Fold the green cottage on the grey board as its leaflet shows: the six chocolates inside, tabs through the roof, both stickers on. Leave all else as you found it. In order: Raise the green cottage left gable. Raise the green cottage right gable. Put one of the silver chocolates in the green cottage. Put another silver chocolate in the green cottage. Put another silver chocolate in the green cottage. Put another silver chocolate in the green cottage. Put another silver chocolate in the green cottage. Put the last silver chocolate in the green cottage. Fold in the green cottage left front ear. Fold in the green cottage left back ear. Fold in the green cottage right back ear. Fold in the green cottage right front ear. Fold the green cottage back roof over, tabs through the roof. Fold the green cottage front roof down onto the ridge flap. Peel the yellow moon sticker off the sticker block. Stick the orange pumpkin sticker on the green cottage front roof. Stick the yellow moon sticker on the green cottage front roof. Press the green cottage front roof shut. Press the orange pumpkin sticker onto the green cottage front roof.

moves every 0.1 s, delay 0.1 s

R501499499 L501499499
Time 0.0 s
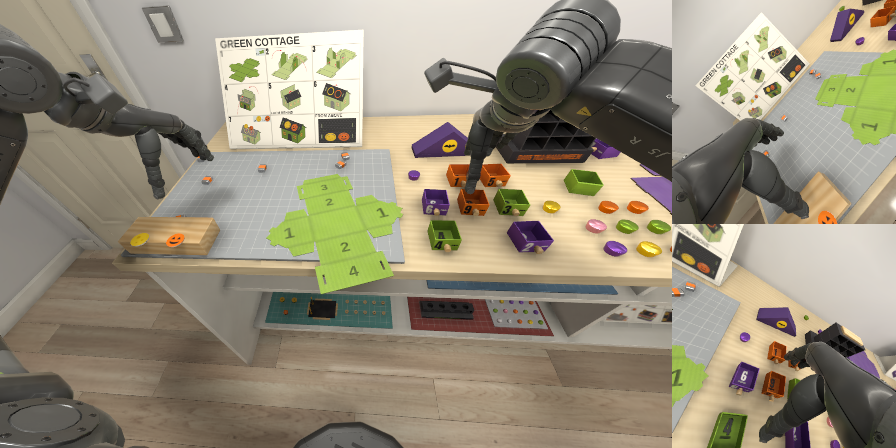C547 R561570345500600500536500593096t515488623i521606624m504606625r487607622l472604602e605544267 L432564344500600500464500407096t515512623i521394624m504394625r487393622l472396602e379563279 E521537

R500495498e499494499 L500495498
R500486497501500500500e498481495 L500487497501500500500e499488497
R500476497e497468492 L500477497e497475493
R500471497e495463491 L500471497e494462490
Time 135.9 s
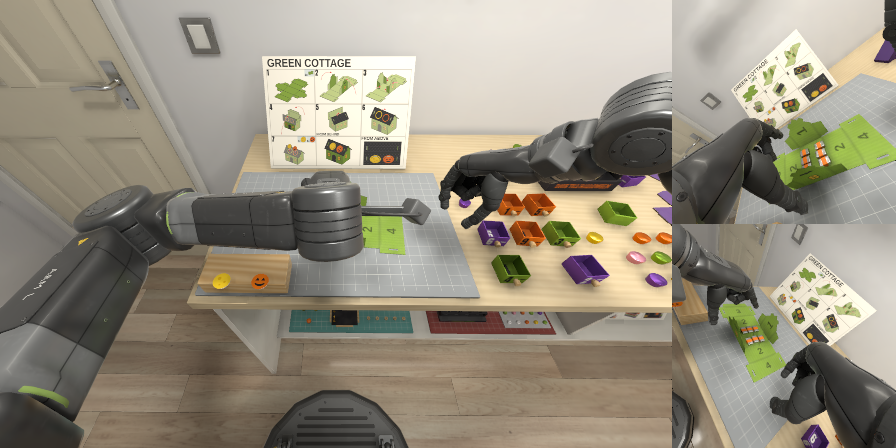C550 R555578322488599493451500587019t515523625i515571625m507544574r490540566l479539559e635553261 L504588331499596528504528404070t515511623i516396624m506456576r490460566l479461559e431571307 E500545

hold
Li500499500m500500499
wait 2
R500497498499503502500t500503500i500498500 L494497500501502496500t500492501i500503501e486496498
R500496498498506504500t500506500i500496500 L489496501501504491500t500487502i500508502e470494494
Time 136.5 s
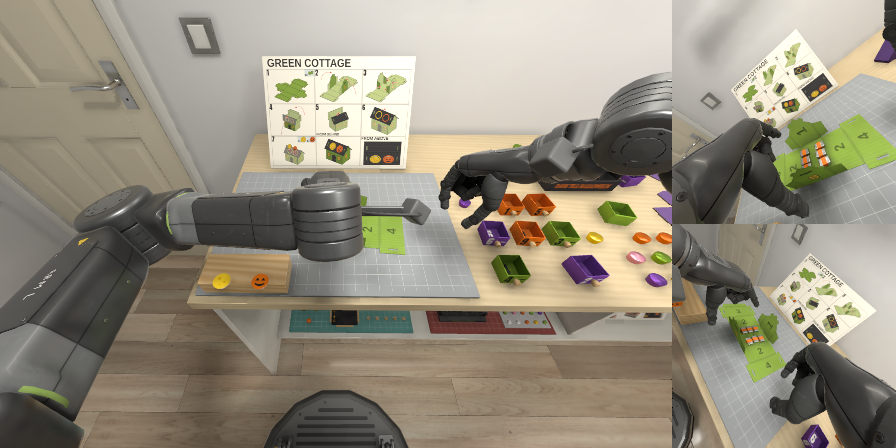C550 R555578322487599493451500587019t515523625i515571625m507544574r490540566l479539559e635553261 L504588331499596528504528404071t515512623i515395624m506456574r490460566l479461559e429570307 E500545

R495500499497510506500 L485498502500506486500t500484501i500512501e458501487
R487508499496513508500i500496500 L484503503500508483500t500487500i500511500
R481515500496514509500i500499500 L485508503500508482500t500489500
R478519500497514509500t501506498i501494499m500500499r500500499l500500499 L486510503499508482500t499488500i500507499e456528468
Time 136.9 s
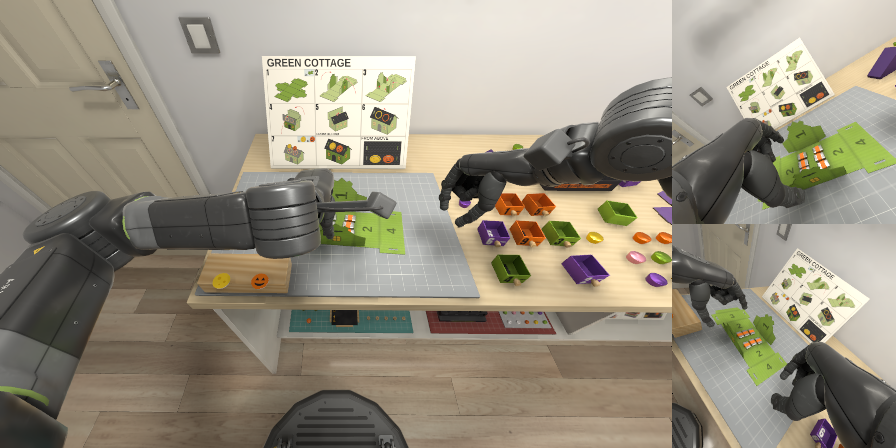C550 R552580322477597491465500594011t515529625i515567625m507544574r490540566l479539559e635554261 L500589332521594528501528404046t516494624i515409626m506456574r490460566l479461559e411574299 E500545

R476521500498514509500t500501500i500499500m499500500r500500501l500500501 L488511504498508482500t500485500i500511500
R474523499498515510500t500504499i500496499m500500499r500500499l500499500 L488513504498508482500t500488500i500513500
R472523500499515510500t499497501i499501501m500500501r500500501l500500501 L491514503499507484500t500491500i500513500
R471526500499515510500t500502500i500498500r500500499e489515517 L494515502499506487500t500492500i500512500
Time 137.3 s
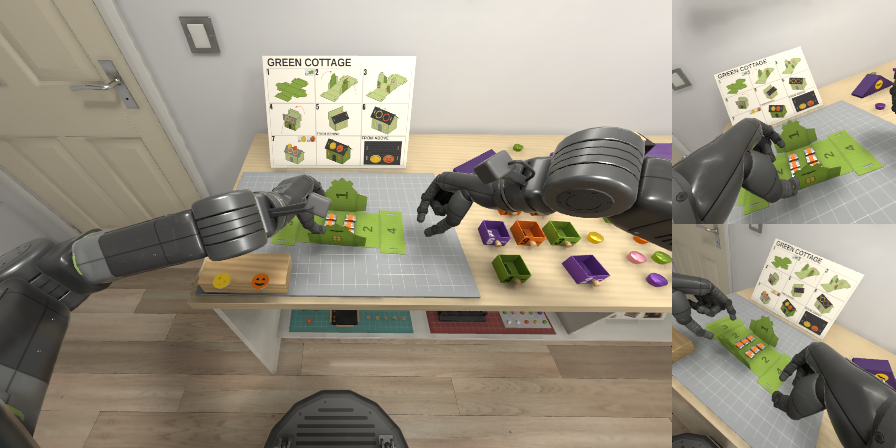C550 R542589322462592494485500599007t515532624i516563625m506544573r490540566l479539559e633559266 L496593334546586522497526403026t515479624i515421625m506456574r490460566l479461559e397582285 E500545

R469527500499515510500t500497501i500501501r500500501 L497510501499504492500t500492500i500512500
R468528500500514510500t500498500 Lt500500499i500502500
R470527500500511508500 Lt501494499i501507499m500500498r500499499l500500499
R475523500501508505500 Lt500498500i500504500m500500501r500499500l501500500
